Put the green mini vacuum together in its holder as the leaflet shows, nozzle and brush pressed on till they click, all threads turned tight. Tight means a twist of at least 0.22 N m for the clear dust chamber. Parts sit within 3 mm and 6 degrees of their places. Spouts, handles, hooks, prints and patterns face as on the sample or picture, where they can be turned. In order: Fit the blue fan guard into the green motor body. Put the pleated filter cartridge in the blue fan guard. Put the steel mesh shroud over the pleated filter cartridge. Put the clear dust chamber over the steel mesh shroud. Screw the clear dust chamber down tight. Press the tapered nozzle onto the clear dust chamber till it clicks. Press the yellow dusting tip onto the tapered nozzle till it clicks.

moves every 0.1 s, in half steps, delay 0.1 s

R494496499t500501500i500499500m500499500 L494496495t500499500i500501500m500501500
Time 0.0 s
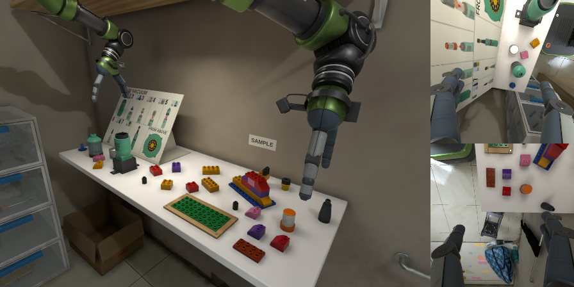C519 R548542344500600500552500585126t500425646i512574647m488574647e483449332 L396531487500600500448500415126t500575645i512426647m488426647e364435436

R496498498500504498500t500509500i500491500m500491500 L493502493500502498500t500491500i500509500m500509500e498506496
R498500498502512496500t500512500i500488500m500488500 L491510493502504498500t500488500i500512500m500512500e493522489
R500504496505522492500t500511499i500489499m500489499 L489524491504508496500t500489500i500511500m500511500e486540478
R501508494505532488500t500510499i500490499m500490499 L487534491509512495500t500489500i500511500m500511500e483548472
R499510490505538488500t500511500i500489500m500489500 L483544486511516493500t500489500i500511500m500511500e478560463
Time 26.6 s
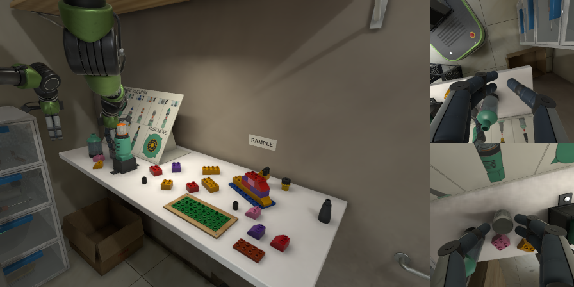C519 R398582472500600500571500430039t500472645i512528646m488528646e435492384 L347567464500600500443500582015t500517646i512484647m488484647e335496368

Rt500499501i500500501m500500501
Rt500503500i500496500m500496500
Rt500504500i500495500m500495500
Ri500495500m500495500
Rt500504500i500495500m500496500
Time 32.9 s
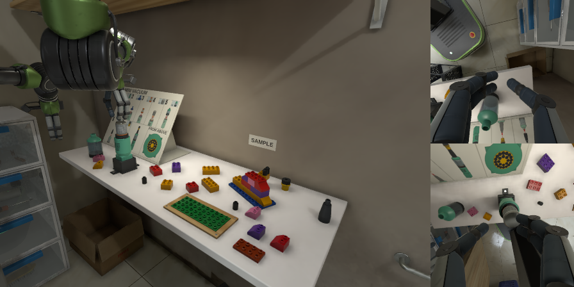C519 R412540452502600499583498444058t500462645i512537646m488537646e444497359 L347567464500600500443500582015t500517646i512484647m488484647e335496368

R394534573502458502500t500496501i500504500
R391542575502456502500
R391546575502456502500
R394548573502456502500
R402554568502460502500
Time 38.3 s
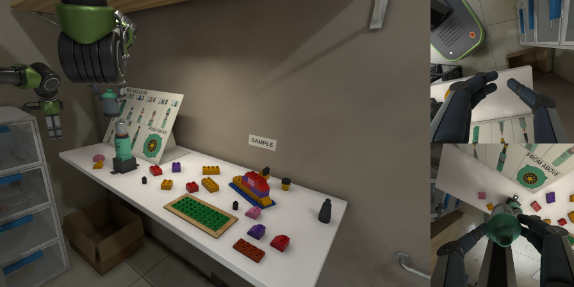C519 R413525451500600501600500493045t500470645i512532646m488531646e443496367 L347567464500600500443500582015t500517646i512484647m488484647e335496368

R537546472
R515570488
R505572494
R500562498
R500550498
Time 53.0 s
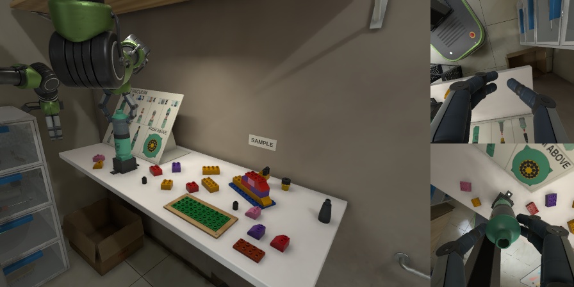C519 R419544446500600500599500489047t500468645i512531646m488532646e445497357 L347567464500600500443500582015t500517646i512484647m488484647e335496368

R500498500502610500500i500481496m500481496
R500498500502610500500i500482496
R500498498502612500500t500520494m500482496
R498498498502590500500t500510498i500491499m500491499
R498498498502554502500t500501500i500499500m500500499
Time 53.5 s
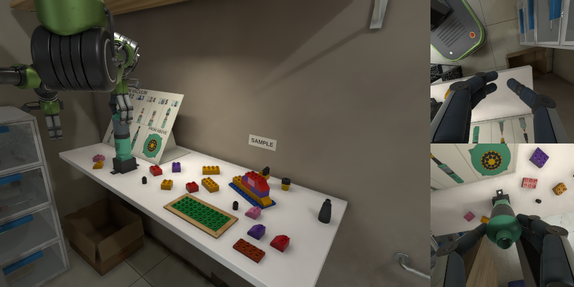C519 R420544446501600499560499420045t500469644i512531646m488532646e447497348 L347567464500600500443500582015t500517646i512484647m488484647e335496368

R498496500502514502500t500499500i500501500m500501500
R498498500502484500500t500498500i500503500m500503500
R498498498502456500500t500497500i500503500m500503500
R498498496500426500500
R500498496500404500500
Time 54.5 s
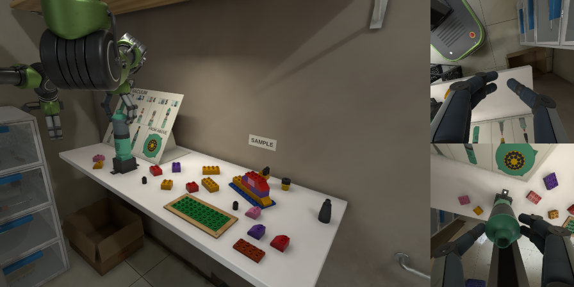C519 R419544446500600500599500487055t500463645i512536646m488536646e445497360 L347567464500600500443500582015t500517646i512484647m488484647e335496368

R500498498500418500500t500505500i500495500m500495500
R500498498500468502500t500505500
R500500498500524502500t500505500i500495500m500495500
R500500498500570500500i500499500m500498500
R500500498500596500500t500513497i500492498m500491498
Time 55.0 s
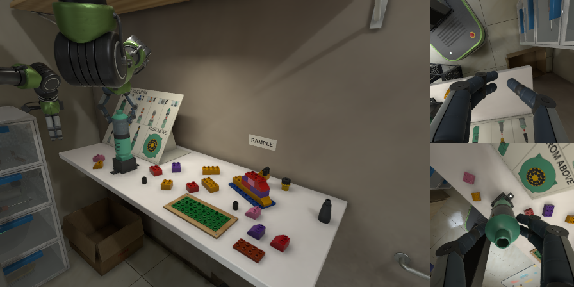C519 R419544446500600500598500519048t500467646i512531646m488533647e445497362 L347567464500600500443500582015t500517646i512484647m488484647e335496368

R500500498500608500500t500522493i500484496m500483496
R500500498500610500500t500523492i500482495m500481495
R500498500502610500500t500522493i500482496m500480495
R500498500502610500500t500519495i500483497m500481496
R500498498502610500500t500518495i500485496m500482496
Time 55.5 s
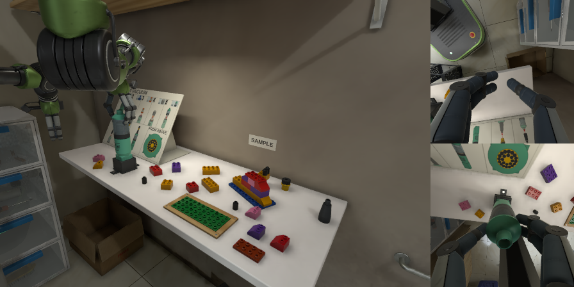C519 R420544446500600499582499443044t500470644i512530646m488532646e446497350 L347567464500600500443500582015t500517646i512484647m488484647e335496368

R498498498502590500500t500517496i500485497m500483497
R498498500504556500500t500516496i500487497m500484497
Rt500515496m500485497
Ri500488497m500486497
Rt500514497
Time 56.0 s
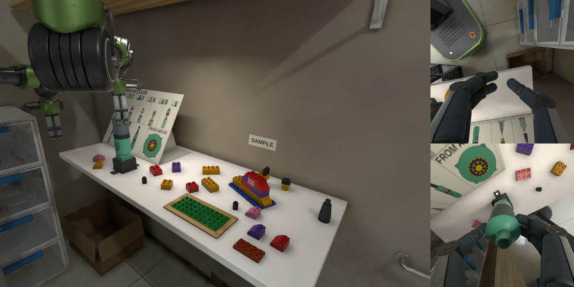C519 R420544446500600500546500411045t500469645i512530646m488532646e447497347 L347567464500600500443500582015t500517646i512484647m488484647e335496368

Ri500489498
Rt500511498i500492498m500490498
Rt500504499i500497499m500497499
R500498498500496502500t500499500i500501500m500501500
R500498498500484502500t500498500i500502500m500502500
R498498498500466500500t500497500i500503500m500503500
R498498496500438500500t500497500i500504500m500504500
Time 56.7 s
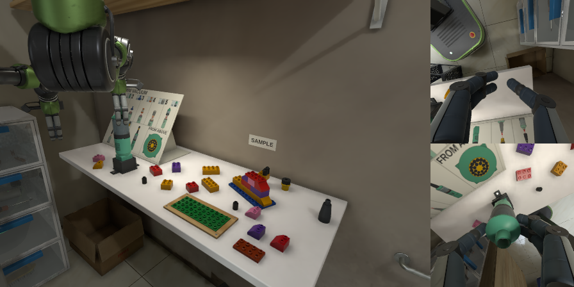C519 R420544446500600500551500414049t500467645i512532646m488534646e447497347 L347567464500600500443500582015t500517646i512484647m488484647e335496368

R500498496500414500500i500503500m500502500
R500498498500396500500t500498500i500502500
R500500498500390500500t500498500
R498498500500388502500
R498498498500388502500
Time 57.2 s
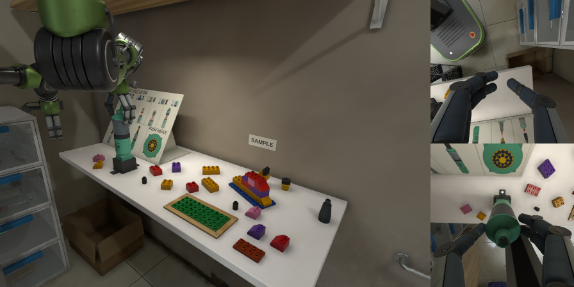C519 R419544446501600500593499464055t500463645i512536646m488536646e445497356 L347567464500600500443500582015t500517646i512484647m488484647e335496368

R500498498500386502500
R500498498500396502500t500504500i500496500m500496500
R500498498500440502500t500505500m500495500
R500500498500496500500i500495500m500495500
R500500498500558500500t500504500i500496500m500495500
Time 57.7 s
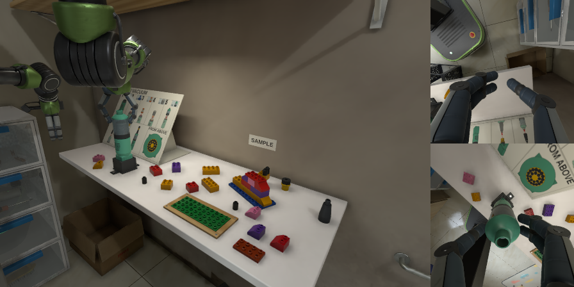C519 R419544446500600500595500530050t500466645i512533646m488533646e444497365 L347567464500600500443500582015t500517646i512484647m488484647e335496368

R500500498500602498500t500499500i500500501m500500501
R500500498500626500500t500511498i500492499m500492499
R500500498500636500500t500524493i500483496m500482496
R500500498502638500500t500533488i500475492m500475492
R500500500502634500500t500530489
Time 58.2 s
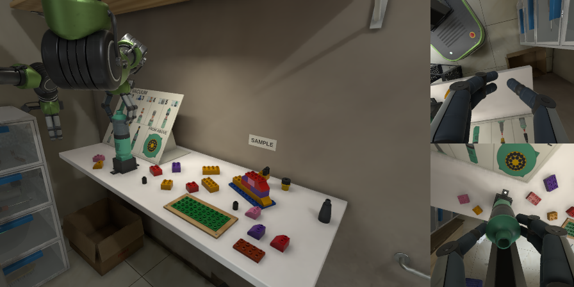C519 R420544446501600499589499455045t500469645i512531647m488531647e446497352 L347567464500600500443500582015t500517646i512484647m488484647e335496368

R498498500504604500500m500475492
R498498500504570500500t500528490i500476493
R498498500504536500500t500527491m500476493
R500498500i500477493
Rm500477493
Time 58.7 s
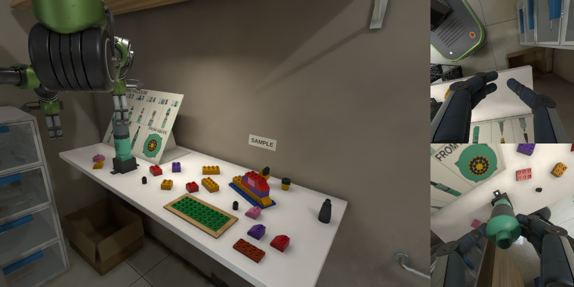C519 R420545446500600500547500412044t500469644i512531646m488531647e447497347 L347567464500600500443500582015t500517646i512484647m488484647e335496368

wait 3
Rt500520494i500483496m500483496
Rt500507499i500494499m500494499
Rt500499500i500501500m500501500
R500498498502498500500t500498500i500502500m500502500
R500498496500484500500t500497500i500503500m500503500
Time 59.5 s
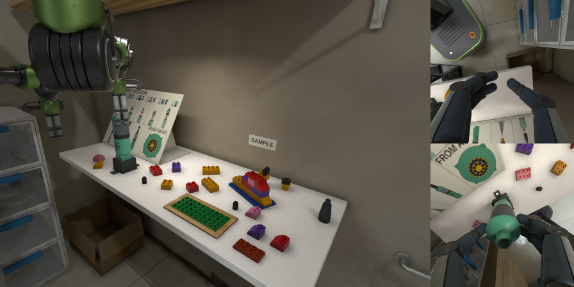C519 R420544446500600500547500412049t500467645i512533646m488533647e447497347 L347567464500600500443500582015t500517646i512484647m488484647e335496368

R498498496500466500500t500497500i500503500m500503500
R498498496500438500500
R500500498500412500500t500498500i500502500m500502500
R500500498500394502500
R500500498500388502500t500498500
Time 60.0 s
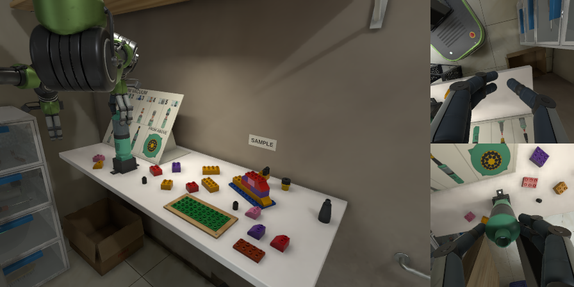C519 R419545446501600500582499442055t500464645i512536646m488536647e446497351 L347567464500600500443500582015t500517646i512484647m488484647e335496368

R500498500500386502500t500499501
R498498500500386500500t500499501
R498498498500384500500
R498498498500394502500t500504500i500496500m500496500
R500498498500438502500t500505500i500495500m500495500
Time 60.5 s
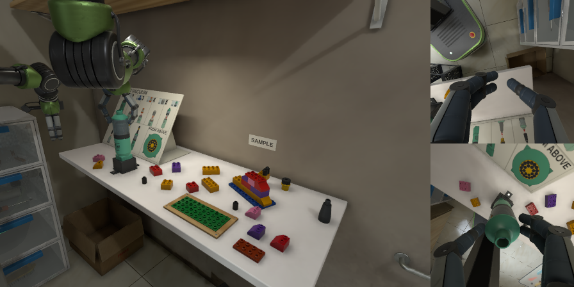C519 R419544446500600500597499523055t500463646i512535646m488536647e444497364 L347567464500600500443500582015t500517646i512484647m488484647e335496368

R500498498500490502500t500505500m500495500
R500498498500524500500t500505500i500495500m500495500
R500500496500538500500t500501500i500499500m500499500
R500498498500540500500t500513497i500491498m500491498
R500500498500540500500t500525492i500482496m500481495
